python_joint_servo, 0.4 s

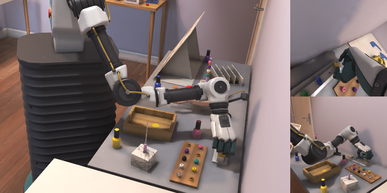R joints 21 33 78 -6 -94 85, 433 -572 35, 0 -1 -100, -8 -100 1, 10, tips 18 29 107, 18 65 108, 7 44 74, -10 40 66, -21 39 59. Torso joints 295. Camera -132 -1349 761, 28 82 -50, 96 -28 7
arm.servo_j([0.360, 0.582, 1.363, -0.098, -1.640, 1.479])
arm.gripper.move(0.010)
arm.move_thumb(0.018, 0.029, 0.107)
arm.move_index(0.018, 0.065, 0.108)
arm.move_middle(0.007, 0.044, 0.074)
arm.move_ring(-0.010, 0.040, 0.066)
arm.move_little(-0.021, 0.039, 0.059)
torso.move(0.295)

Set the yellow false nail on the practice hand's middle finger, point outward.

arm.servo_j([0.376, 0.559, 1.302, -0.109, -1.596, 1.480])
arm.move_thumb(0.018, 0.029, 0.106)
arm.move_ring(-0.010, 0.040, 0.065)
